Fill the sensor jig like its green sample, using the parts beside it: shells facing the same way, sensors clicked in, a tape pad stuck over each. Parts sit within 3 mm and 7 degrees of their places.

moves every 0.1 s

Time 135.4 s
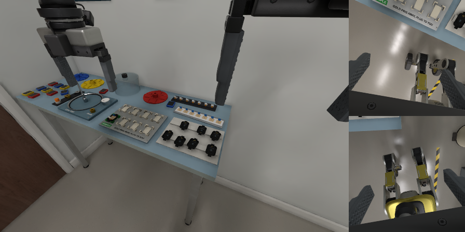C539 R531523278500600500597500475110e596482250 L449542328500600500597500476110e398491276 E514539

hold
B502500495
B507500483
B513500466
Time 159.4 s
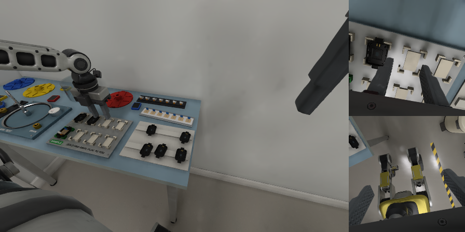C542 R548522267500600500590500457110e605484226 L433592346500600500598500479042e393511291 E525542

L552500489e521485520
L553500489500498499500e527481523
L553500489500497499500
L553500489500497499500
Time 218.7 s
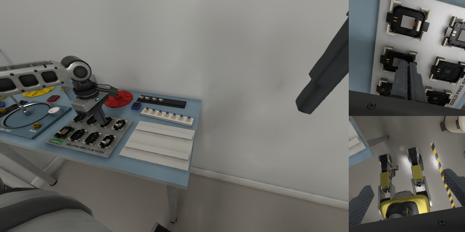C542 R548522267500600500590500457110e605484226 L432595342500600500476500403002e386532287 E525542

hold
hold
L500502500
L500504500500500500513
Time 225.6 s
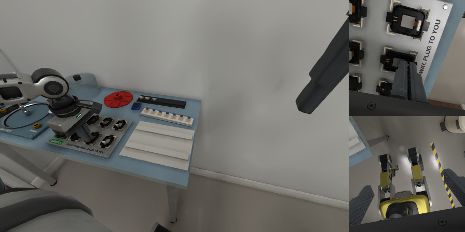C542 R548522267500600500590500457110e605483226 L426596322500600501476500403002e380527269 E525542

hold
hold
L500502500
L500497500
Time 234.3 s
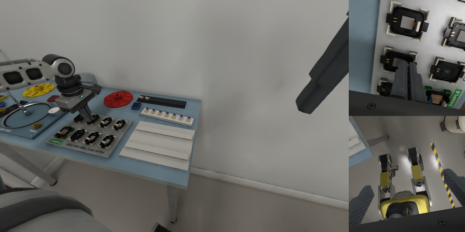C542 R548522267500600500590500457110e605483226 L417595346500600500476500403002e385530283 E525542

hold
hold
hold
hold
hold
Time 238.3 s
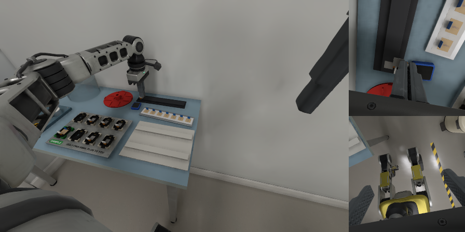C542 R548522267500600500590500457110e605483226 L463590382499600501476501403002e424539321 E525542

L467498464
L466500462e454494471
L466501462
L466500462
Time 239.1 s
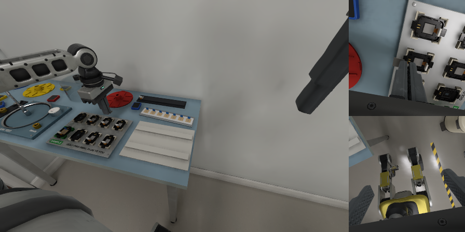C542 R548522267500600500590500457110e605483226 L433590349500600501476501403002e389533291 E525542

L466501462
L466501463
L467502464
L471507469e491492462
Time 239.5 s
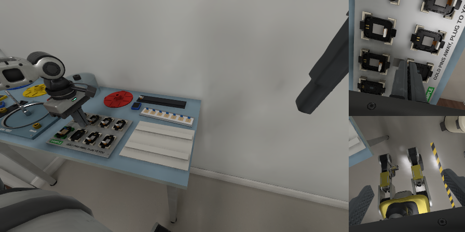C542 R548522267500600500590500457110e605483226 L418590332500600501476500403002e381526271 E525542

L478511476
L489508488
L496503496
hold
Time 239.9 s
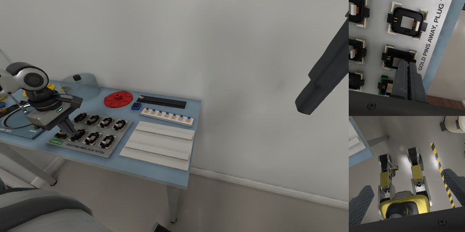C542 R548522267500600500590500457110e605483226 L412594326500600500476500403002e379525263 E525542

hold
L500503501
L500507501
L500508500500501499500
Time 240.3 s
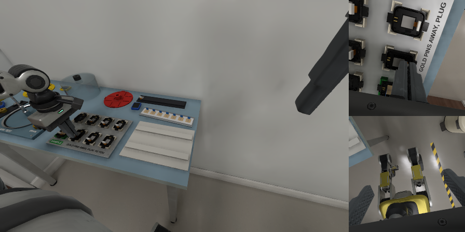C542 R548522267500600500590500457110e605483226 L411596326500600500476500403002e379525263 E525542

L500507499
L500506500500500500500
L500509500
hold
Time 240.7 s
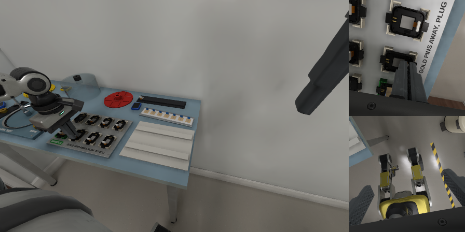C542 R548522267500600500590500457110e605483226 L411597326500600501476501403002e379525264 E525542

L500507500
L500502500
L500497500
L500496500
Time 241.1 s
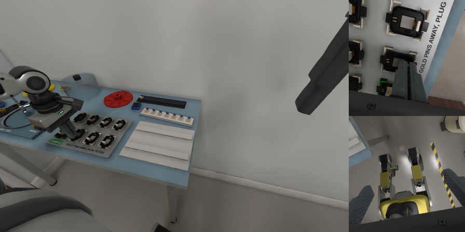C542 R548522267500600500590500457110e605483225 L411596326500600500476500403002e379525263 E525542

hold
hold
hold
L500502500
L500503500500500500513
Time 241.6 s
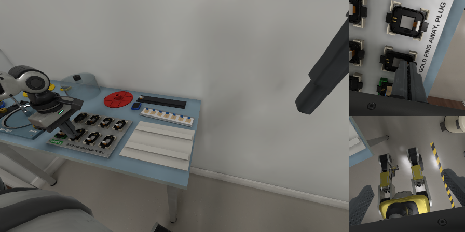C542 R548522267500600500590500457110e605483226 L411596326500600500476500403004e379525263 E525542

L500503500
hold
hold
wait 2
L500491500
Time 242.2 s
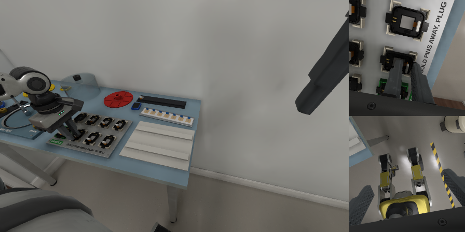C542 R548522267500600500590500457110e605483226 L411596326500600500476500403015e379525263 E525542

L502483502
L510484513
L519490525
L525496533
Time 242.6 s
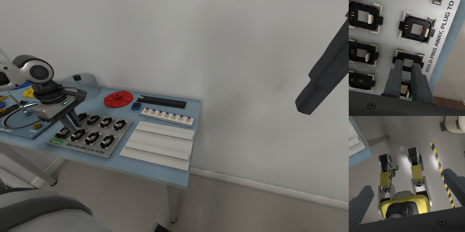C542 R548522267500600500590500457110e605483226 L416590331500600500475500403015e380527269 E525542

L528499537500499500500
L530500539
L530500539
L529500538500499500500
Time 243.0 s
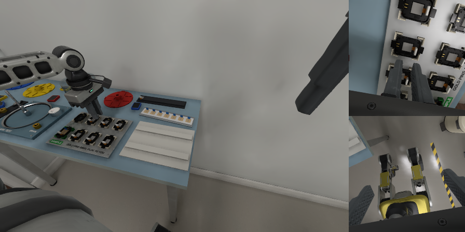C542 R548522267500600500590500457110e605483226 L429590348500600500476500403015e388533289 E525542

L530500539
L530500539
L530500539e533506536
L529500539501499500500
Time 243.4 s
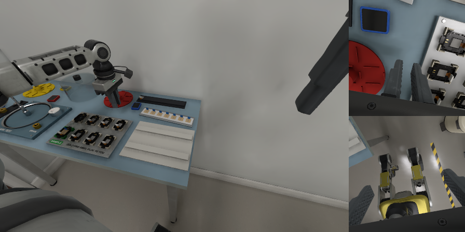C542 R548522267500600500590500457110e605483225 L442590365500600499477499403015e401537306 E525542

L529499539
L529500538
L529501537
L524506532
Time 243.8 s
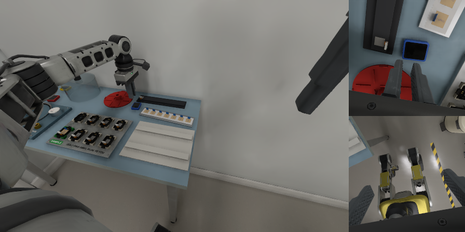C542 R548522267500600500590500457110e605483226 L455590382500600499478499402015e421539319 E525542

L518510525
L509508514501499501500
hold
L499500501501500500500
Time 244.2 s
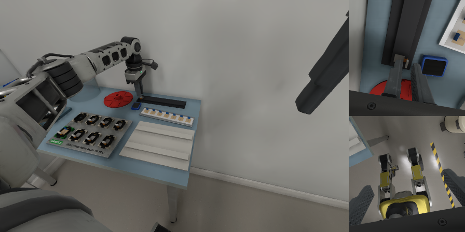C542 R548522267500600500590500457110e605483226 L460593389500600499479499402015e431540323 E525542

hold
hold
L499509500500502500500
L499515500500503500500
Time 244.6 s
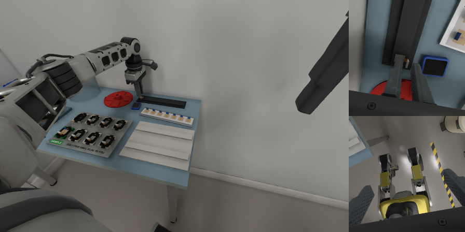C542 R548522267500600500590500457110e605483226 L460594389500600500477500403015e431540323 E525542

L500512500500502500500
L500505500
hold
hold
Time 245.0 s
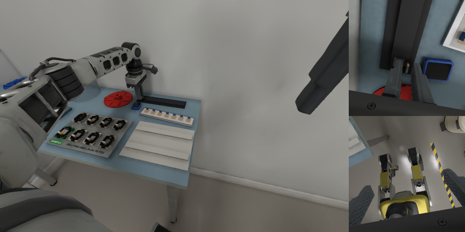C542 R548522267500600500590500457110e605483226 L460597389500600500476500403015e431542323 E525542

L500500500500500500485
hold
hold
hold
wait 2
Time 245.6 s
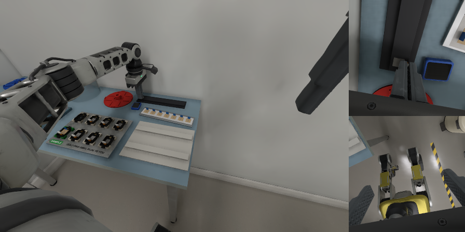C542 R548522267500600500590500457110e605483226 L460597389500600500476500403002e431542323 E525542

L500491500
L498482498
L487481491
L474487483e466494487
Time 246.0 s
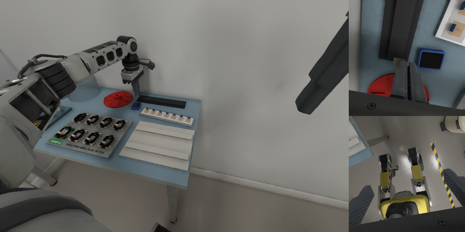C542 R548522267500600500590500457110e605483226 L456591386500600500476500403002e427540322 E525542

L465493476e457496480
L461498473e457497477
L459500472e459495474
L458501472e462497471
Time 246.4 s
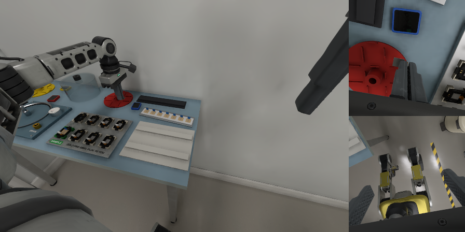C542 R548522267500600500590500457110e605483226 L439590374500600500476500403002e408538312 E525542

L458500472e465497469
L459500473e468493468
L459500473
L459500472
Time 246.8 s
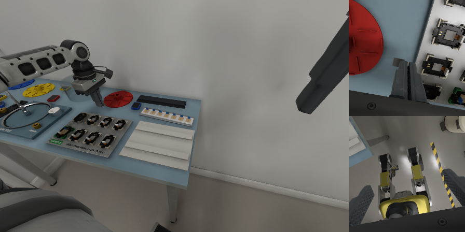C542 R548522267500600500590500457110e605483226 L422590364500600500476500403002e393535298 E525542

L459500472
L460502473
L466507478
L474511483
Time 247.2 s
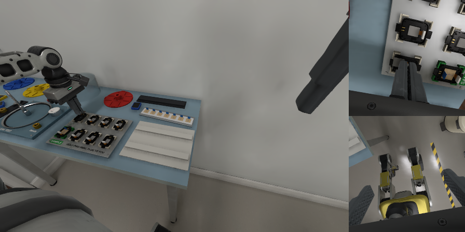C542 R548522267500600500590500457110e605483226 L404592352500600500476500403002e385531283 E525542

L486508491
L496503497
hold
hold
L500504500
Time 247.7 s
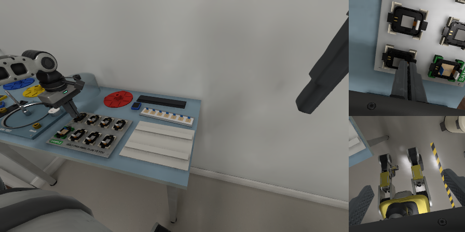C542 R548522267500600500590500457110e605483226 L402593350500600500476500403002e384530281 E525542

L499508500
L499508500
L500507499
L500507499
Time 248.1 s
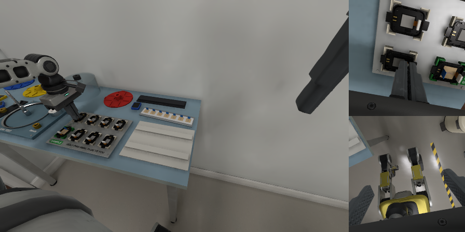C542 R548522267500600500590500457110e605483226 L401596350500600500476500403002e384530281 E525542

L500509500
L500509500
L500508500
L500502500
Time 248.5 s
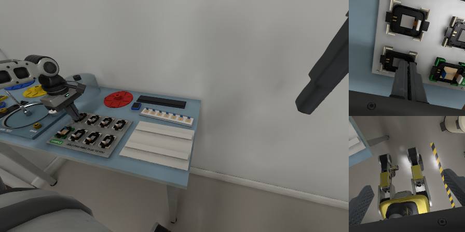C542 R548522267500600500590500457110e605483226 L401596350500600501476501403002e384530281 E525542

L500497500
L500496500
hold
hold
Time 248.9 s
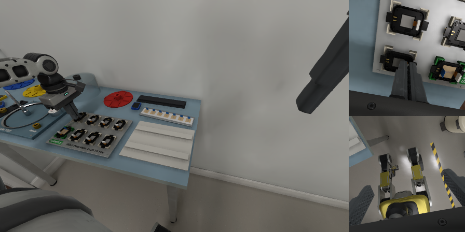C542 R548522267500600500590500457110e605483226 L401595350500600500476500403002e384530281 E525542

L500500500
hold
L500502500
L500504500500500500513
hold
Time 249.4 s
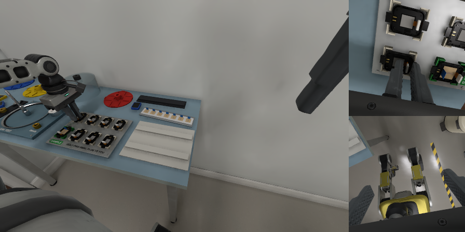C542 R548522267500600500590500457110e605483226 L401596350500600500476500403015e384530281 E525542

hold
hold
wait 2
L500491500
L503484500
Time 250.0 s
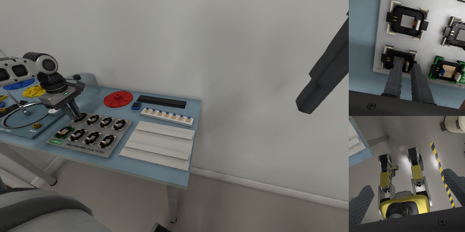C542 R548522267500600500590500457110e605483225 L402594350500600500476500403015e384530281 E525542

L516486500
L532492501500501500500
L543497502
L548499501500501500500
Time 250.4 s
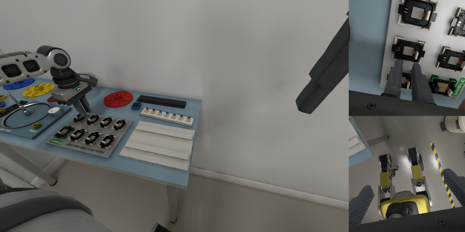C542 R548522267500600500590500457110e605483226 L416591350500600500475500403015e385531284 E525542

L550500501
L551500501500501499500
L551500502
L551500502500501500500
